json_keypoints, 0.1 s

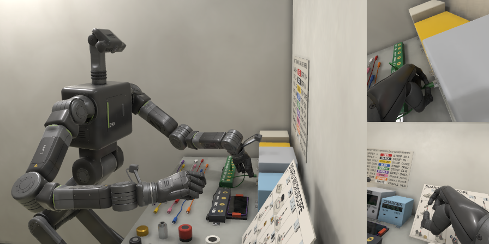R 555 -336 938, 54 64 -54, 71 0 71, 9, tips 18 30 107, 18 64 108, 6 43 74, -10 41 66, -21 39 59. L 625 169 788, 35 -5 -94, 17 -98 11, 0, tips 17 -37 106, 18 -57 109, 6 -45 62, -10 -43 55, -22 -42 51. Base. Camera 844 -1204 1339, -35 91 -21, 94 35 -5
{"right": {"points": [489.6, -413.4, 1002.8, 544.4, -336.4, 927.5, 564.8, -336.4, 947.8], "thumb": [17.6, 29.9, 106.7], "index": [17.8, 64.0, 107.9], "middle": [6.4, 43.4, 74.0], "ring": [-9.7, 40.6, 65.7], "little": [-21.3, 38.6, 59.3]}, "left": {"points": [583.3, 174.9, 900.4, 627.1, 159.4, 789.3, 623.7, 179.0, 787.0], "thumb": [16.6, -37.0, 106.1], "index": [18.4, -57.4, 108.8], "middle": [6.5, -44.8, 62.5], "ring": [-9.8, -42.8, 55.4], "little": [-21.8, -41.6, 50.6]}, "base": [0.0, 0.0, 0.000]}

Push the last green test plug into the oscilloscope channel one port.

{"right": {"points": [489.3, -413.3, 1002.9, 544.2, -336.3, 927.6, 564.6, -336.3, 947.9], "index": [17.7, 64.0, 107.9], "middle": [6.3, 43.7, 73.8], "ring": [-9.8, 40.6, 65.8], "little": [-20.7, 38.8, 58.5]}, "left": {"points": [583.4, 175.1, 900.4, 627.2, 159.6, 789.3, 623.8, 179.2, 787.1], "thumb": [18.6, -44.0, 102.1], "index": [20.4, -48.5, 102.8], "middle": [6.5, -44.6, 63.0], "ring": [-9.9, -42.9, 55.0], "little": [-21.4, -41.6, 50.7]}}
